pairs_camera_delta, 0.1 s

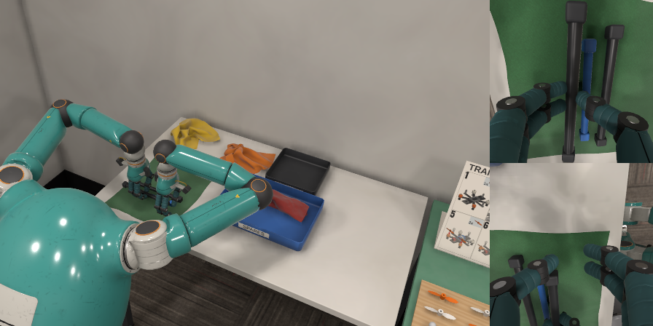R -245 145 1541, -5 76 65, -44 56 -70, 28, tips 0 -23 146, 12 22 147, -12 22 147. L -345 98 1611, 0 69 72, 48 -63 61, 8, tips 0 13 145, 12 -12 147, -12 -12 146. Base. Camera 1163, 5 -77 -64

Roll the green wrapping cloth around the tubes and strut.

R: position x=+4 y=+6 z=-3 rotation rx=-0.5 ry=+0.1 rz=-0.1 grip=+1 thumb thumb_x=+0 thumb_y=+0 thumb_z=+0 index index_x=+0 index_y=+0 index_z=+0 middle middle_x=+0 middle_y=+0 middle_z=+0 | L: position x=+7 y=+13 z=+2 rotation rx=+0.3 ry=-1.6 rz=-2.0 grip=-8 thumb thumb_x=+0 thumb_y=-15 thumb_z=-6 index index_x=+0 index_y=+12 index_z=-5 middle middle_x=+0 middle_y=+12 middle_z=-5 | base forward=+0 left=+0 turn_left=+0.0
